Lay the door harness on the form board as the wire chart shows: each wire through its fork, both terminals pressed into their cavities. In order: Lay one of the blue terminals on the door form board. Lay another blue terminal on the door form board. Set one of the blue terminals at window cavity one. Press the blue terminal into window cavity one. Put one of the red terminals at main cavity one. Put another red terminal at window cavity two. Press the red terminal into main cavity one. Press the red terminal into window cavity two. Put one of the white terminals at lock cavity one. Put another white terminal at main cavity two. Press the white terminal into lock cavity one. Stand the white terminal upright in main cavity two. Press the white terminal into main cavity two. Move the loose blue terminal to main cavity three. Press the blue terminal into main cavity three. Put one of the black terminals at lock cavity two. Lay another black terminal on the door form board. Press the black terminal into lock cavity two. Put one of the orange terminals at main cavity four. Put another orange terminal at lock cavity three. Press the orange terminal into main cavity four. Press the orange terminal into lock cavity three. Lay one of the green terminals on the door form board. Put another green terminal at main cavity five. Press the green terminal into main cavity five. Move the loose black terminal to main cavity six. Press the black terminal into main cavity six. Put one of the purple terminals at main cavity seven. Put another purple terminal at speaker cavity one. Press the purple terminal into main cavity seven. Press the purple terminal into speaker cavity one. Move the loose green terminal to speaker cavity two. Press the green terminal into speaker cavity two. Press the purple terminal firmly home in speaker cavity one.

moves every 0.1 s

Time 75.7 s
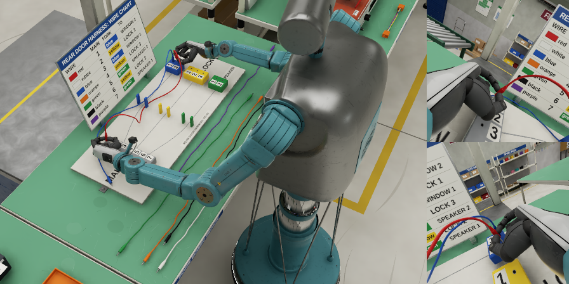C550 R459845647419546463458500591000t518536606i520556608m507546562e571814607 L404844544490532594599501511000t517464606i520445608m506455562e496815472

R499503499 L501505500
R499505499 L501506501
R500505499500500501500 L500505500
R501503500498499505500 L499503499502500500500
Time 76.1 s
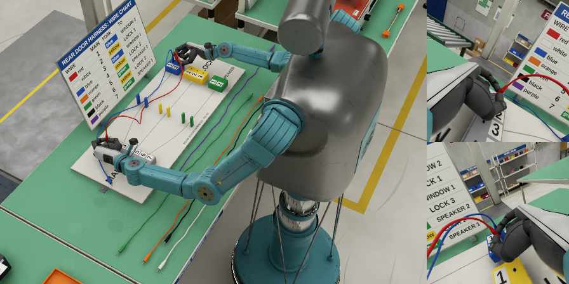C550 R459847646419545463458500591000t518536606i520556608m507546562e570814607 L404846545490532594599501510000t517464606i520445608m506455562e497815473

R502502500497499508500e503498505 L500502498504500501500
R503502502496500510500 L500501498505500501500
R502503502496500512500t501506497 L499502497506500501500t500494497
R502502503496501512500t501508496i501492495 L499502497507500501500
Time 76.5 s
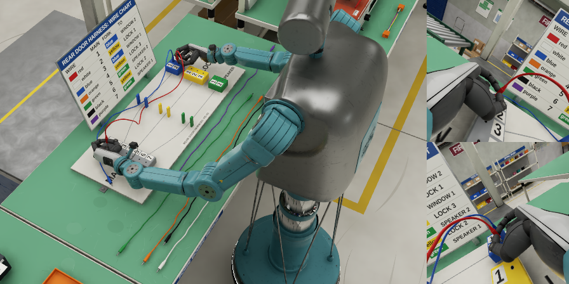C550 R460847647414532460458499591000t519536606i520556608m507546562e569814607 L404846544490525596599502510000t518464606i520445608m506455562e497814477

R501502500497501508500t501510495i501491495 Lt500493497i500507495
R501502500499500503500t500511494i501490494 L500502499t501491496i501509495
Rt500512493i501488493 L500502499500500500500t501490495i501510494
Rt501514492i502487492 Lt501489494i502511493
